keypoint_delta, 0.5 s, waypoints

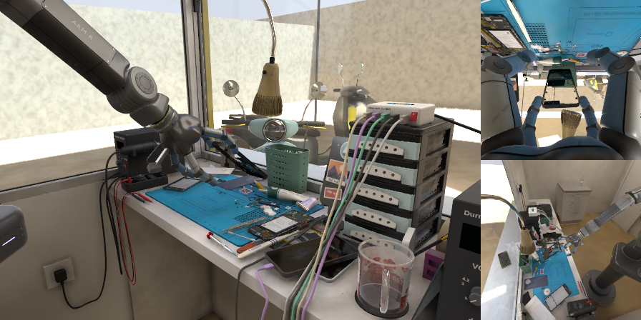R -75 214 778, 54 71 46, -8 -50 86, 108, tips 0 -62 147, 62 0 147, 0 62 146, -63 0 146. Camera 361, -1 26 96, 100 3 0

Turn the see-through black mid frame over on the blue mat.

R476524479498492514501507488t500500500i500500500m496495501r505503500
